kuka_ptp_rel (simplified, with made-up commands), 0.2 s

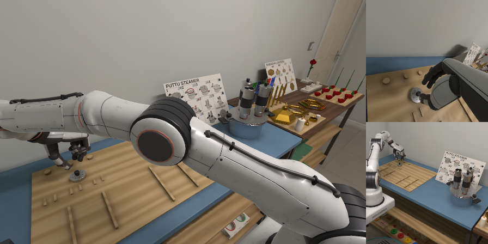R joints -39 60 42 -67 96 67, 731 382 96, 0 0 -100, 64 -77 0, 28, tips 21 42 176, 34 91 178, 9 91 178, -14 57 94, -30 55 85. Torso joints 527. Base. Camera 79 341 571, 70 -51 -50, -58 -82 2

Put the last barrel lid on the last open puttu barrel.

PTP_REL {A1 -0.03, A2 0.27, A3 0.23, A4 0.16, A5 -0.50, A6 0.54}
GRIP(28.1)
